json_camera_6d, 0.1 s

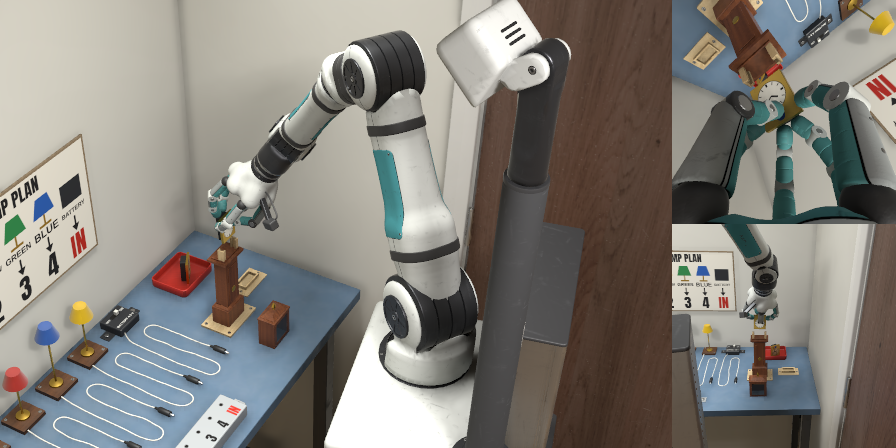R -213 -18 2040, -54 54 64, -72 -70 -2, 15, tips 0 -14 144, 28 -8 147, 9 13 145, -9 13 145, -27 -7 147. Base. Camera 1501, 2 -79 -61
{"arm": {"position": [-0.213, -0.018, 2.040], "rotation": [-0.440, 0.472, -0.764, -0.715, -0.699, -0.020], "gripper": 0.015, "thumb": [0.000, -0.014, 0.144], "index": [0.028, -0.008, 0.147], "middle": [0.009, 0.013, 0.145], "ring": [-0.009, 0.013, 0.145], "little": [-0.027, -0.007, 0.147]}, "base": [0.000, 0.000, 0.000]}

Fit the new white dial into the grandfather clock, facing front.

{"arm": {"position": [-0.214, -0.013, 2.041], "rotation": [-0.438, 0.471, -0.766, -0.719, -0.695, -0.015], "gripper": 0.000, "thumb": [0.000, -0.012, 0.143], "index": [0.012, -0.005, 0.140], "middle": [0.009, 0.006, 0.142], "ring": [-0.011, 0.011, 0.144], "little": [-0.010, -0.005, 0.139]}, "base": [0.000, 0.000, 0.000]}
